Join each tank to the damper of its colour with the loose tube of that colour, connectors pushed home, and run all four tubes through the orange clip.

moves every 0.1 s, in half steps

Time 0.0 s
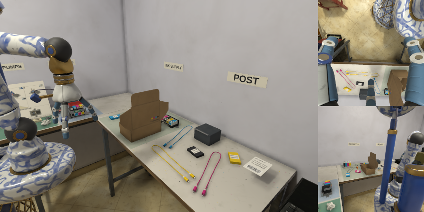C521 R423569397500600500483500599142t500418647i571541647m429541647e343507410

hold
B502502504
B505507515
B510513531
B515519545
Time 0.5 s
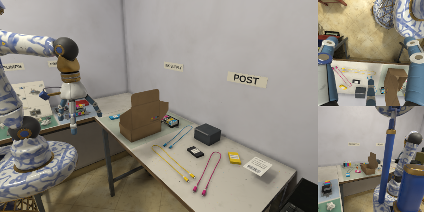C521 R426569406500600500477500597142t500418647i571541647m429541647e345507414

B519524556
B522529565
B523531571
B523532572
B523531570
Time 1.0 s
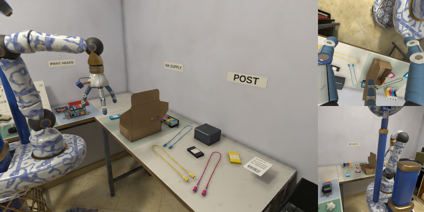C521 R435569447500600500453500588142t500418647i571541647m429541647e354507433

B521528564
B518524555
B515518543
B510512528
B505506513
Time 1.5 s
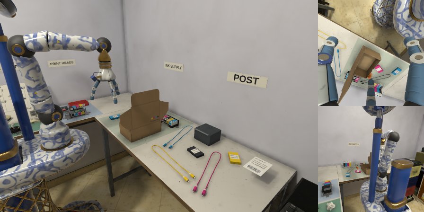C521 R435570474500600500439500580142t500418647i571541647m429541647e358507449

hold
hold
hold
hold
R503490515500508497500t500502500i499499500m501499500
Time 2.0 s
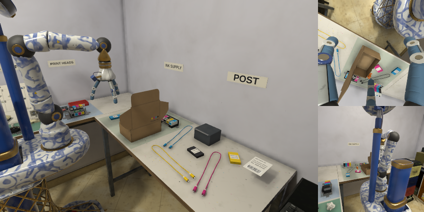C521 R435569474500600500440500580142t500418647i571541647m429541647e358507449

R509482530501518496500t500507500i494497500m506497500
R512478543501526496500t500512500i490494500m510494500
R513478548502530494500t500511500i490495500m510495500
R515480549502534494500t500509499i491495499m509495499
R516486551502536494500t500506500i491495500m509495500
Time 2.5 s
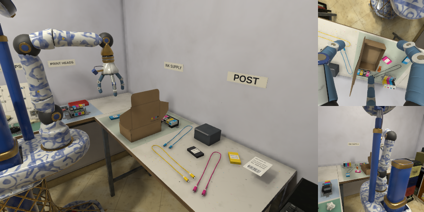C521 R439564488505600499467502594114t500434647i556532647m444532647e361506456

R515496552505538494500t500505500i491494500m509494500
R515504549505538494500t500505500i490494500m510494500
R512516543507538495500t500507500i490494500m510494500
R512528537507538495500t500508500i490494500m510494500
R509536530508538496500t500508500i490494500m510494500
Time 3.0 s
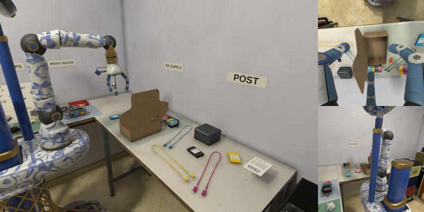C521 R443568498510599501499499600087t500443647i543525647m457525647e363505461

R507540523508538496500t500508500i490494500m510494500
R505544516508538496500t500508500i489494500m511494500
R503544512510538497500t500508500i489494500m511494500
R503544510510538500500t500511500i495497500m505497500
R503546510510538500500t500512500i495497500m505497500
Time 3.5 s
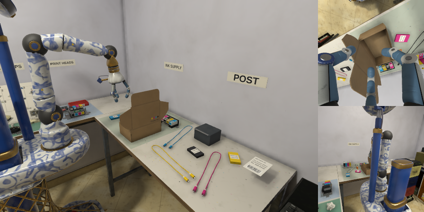C521 R444580502513599505535491593058t500457647i530517647m470517647e364505463

R504546511510538500500t500512500
R504546511510538500500t500501499i496498499m504498499
R504548511510538500500t500504499i492495498m508495498
R503550512510536500500t500505500i499500500m501500500
R501552511510536503500t500505500i496498499m504498499
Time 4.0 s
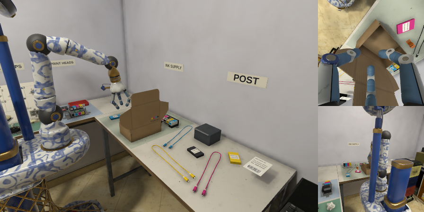C521 R445593506515599509565484574042t500467646i524514646m476514646e366505466

R504554511510534503500t500500501i504502501m496502501
R505554509509528502500t500501500
R504554508507520501500m497502501
R505554504
R507554501
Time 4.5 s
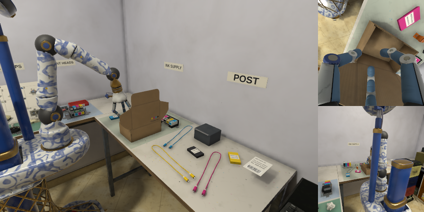C521 R447610508515598512578481560046t500469646i527515647m474516647e373506473

R508552496500500500500
R508548493
R506540492
R505530494
R502516497
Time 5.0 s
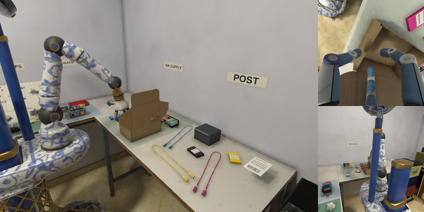C521 R448619506515598511578481559046t500469646i527515647m474516647e378508478

hold
R500500500
hold
R500502497
R497518495
R495538493
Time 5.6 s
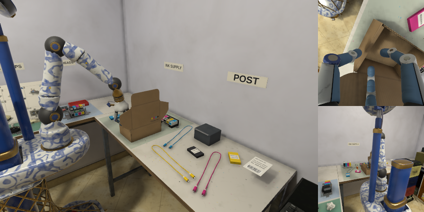C521 R448621506515598512578481559046t500469646i527515647m474516647e379508479

R498554496
R500558497
R500556500
R498548499
R498540499
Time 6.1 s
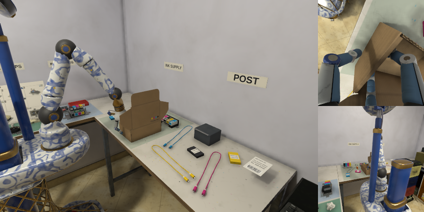C521 R447637505515598511578481559046t500469646i527515647m474516647e389512486

R500530500
R500516500
hold
hold
hold
Rt500502500i497499500m503498500
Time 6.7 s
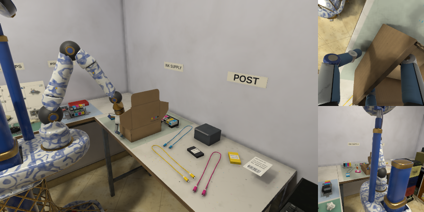C521 R447640505515598512578481559046t500469646i527515647m474516647e390513486

Rt500504500i495498500m505497500
Rt500504500i495497500
Rt500504500i495497500m505497500
Rt500504500i495497500m505497500
Rt500504500i495497500m505497500
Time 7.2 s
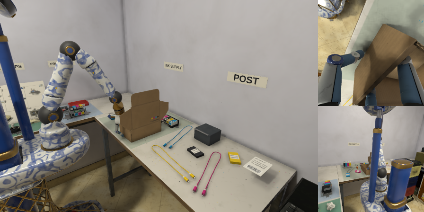C521 R447640505515598512578481559031t500475646i520512647m481511647e390513486

Rt500504500i495497500m505497500
Rt500504500i495497500m505497500
Rt500504501i495497500m505497500
Rt500504501i495497500m505497500
Rt500505500i495497500m505497500
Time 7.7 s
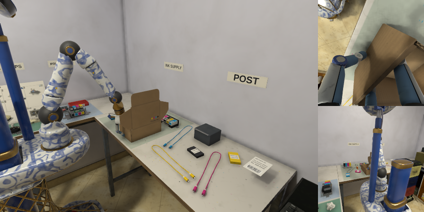C521 R447640505515598512578481559016t500481647i513508647m487508647e390513486

Rt500506499i495497499m505497499
Rt500502499i495497499m506496499
Ri495496499m506496499
Ri495497499
Ri495496499m505496499
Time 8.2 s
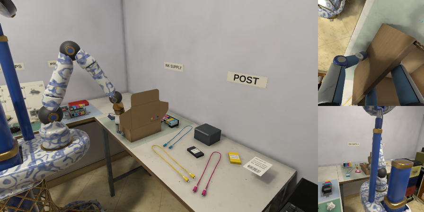C521 R447640505515598512578481559008t500482647i508505647m493505648e390513486

Rt500503499i497498498m503497498
Rt500507497i493495495m508494494
Rt500511495i488492492m513492491
Rt500513494i487492491m514491490
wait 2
R500488500
R500478500
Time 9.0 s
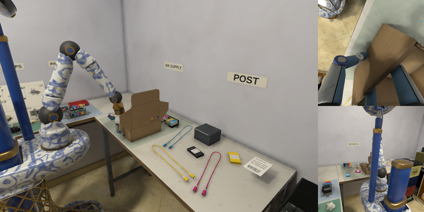C521 R447639505515598511578481559005t500483646i506504646m494504646e390513486

R500470500
R500464500
R500462500
R500462500
R500464500
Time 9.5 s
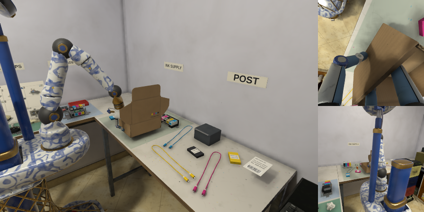C521 R447630505515598511578481559005t500483646i506504646m494504646e383510482

R500470500
R501482498
hold
hold
R500500500501500498500
